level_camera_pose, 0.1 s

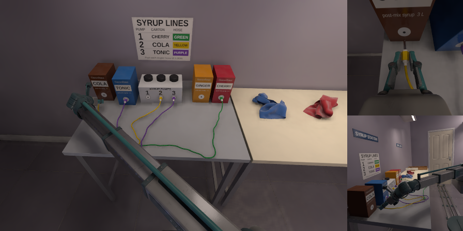R -470 643 786, 2 63 78, 100 0 -3, 19. Base. Head 2 44. Camera 1523, 0 70 72, 100 0 0
R383661446502563578600500497019 B500500500 E500500

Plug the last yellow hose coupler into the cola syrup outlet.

R382661447503563578600500497000
